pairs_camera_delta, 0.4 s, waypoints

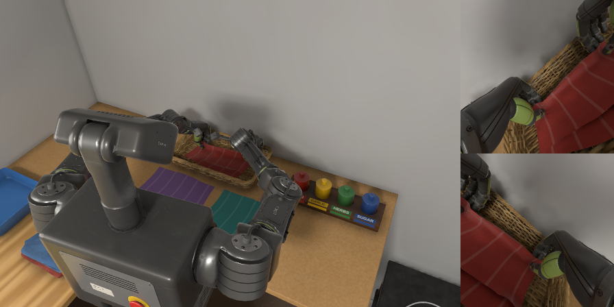R 66 8 1405, 6 67 74, 31 -72 62, 10, tips 15 34 125, 21 59 125, 4 59 125, -12 59 122, -28 61 109. L -104 -38 1476, 14 70 70, -61 62 -50, 10, tips 15 -34 125, 21 -59 125, 4 -60 125, -13 -59 122, -27 -60 109. Base. Camera 971, -5 -75 -66

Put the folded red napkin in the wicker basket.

R: position x=-1 y=+1 z=-1 rotation rx=+0.0 ry=+0.0 rz=+0.1 grip=+9 thumb thumb_x=+0 thumb_y=-5 thumb_z=+0 index index_x=+0 index_y=+5 index_z=+0 middle middle_x=+0 middle_y=+5 middle_z=+0 ring ring_x=+0 ring_y=+7 ring_z=+0 little little_x=+0 little_y=+5 little_z=+0 | L: position x=+0 y=+0 z=+0 grip=+9 thumb thumb_x=+0 thumb_y=+5 thumb_z=+0 index index_x=+0 index_y=-5 index_z=+0 middle middle_x=+0 middle_y=-5 middle_z=+0 ring ring_x=+0 ring_y=-6 ring_z=+0 little little_x=+0 little_y=-6 little_z=+0 | base forward=+0 left=+0 turn_left=+0.0
